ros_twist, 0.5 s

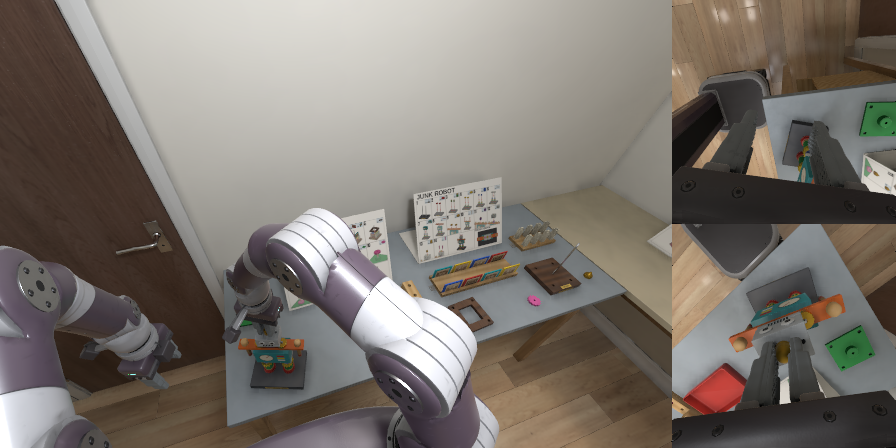R 401 43 1056, -1 0 -100, 49 87 0, 15. L 369 268 1058, -1 -1 -100, 95 -31 0, 55. Base. Head -17 43. Camera 21 -23 1739, 70 -22 -68, -29 -96 0

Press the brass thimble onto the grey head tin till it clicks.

right_twist: {linear: {x: 0.001, y: 0.001, z: -0.009}, angular: {x: 0.00, y: 0.00, z: 0.00}}
right_gripper: {position: 0.000}
left_twist: {linear: {x: 0.001, y: 0.000, z: 0.000}, angular: {x: 0.00, y: 0.00, z: 0.00}}
left_gripper: {position: 0.055}
cmd_vel: {linear: {x: 0.000, y: 0.000}, angular: {z: 0.000}}
head: {pan: 0.00, tilt: 0.00}
